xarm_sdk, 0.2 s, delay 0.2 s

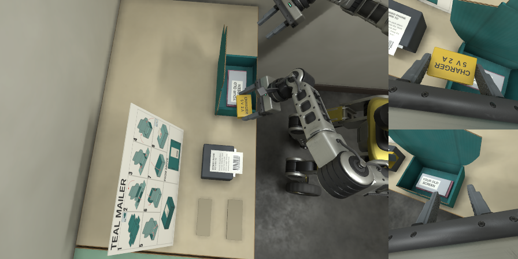R 481 -257 194, 63 44 -64, 56 -83 -1, 51. L 517 33 161, 58 14 -80, 23 -97 0, 81. Base. Camera 645 382 1011, 3 -27 -96, -99 -16 1
right.set_servo_cartesian([480.8, -256.6, 194.1, -179.3, -50.4, 33.7])
right.set_gripper_position(397)
left.set_servo_cartesian([516.7, 33.4, 160.8, -179.8, -36.7, 12.9])
left.set_gripper_position(623)
base.move(0.0, 0.0, 0.0)

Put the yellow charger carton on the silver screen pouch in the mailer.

right.set_servo_cartesian([527.5, -264.6, 190.4, -179.8, -51.2, 51.1])
right.set_gripper_position(432)
left.set_servo_cartesian([532.8, -52.4, 119.3, -179.8, -42.0, 8.6])
left.set_gripper_position(612)
base.move(0.3, 0.0, 0.0)
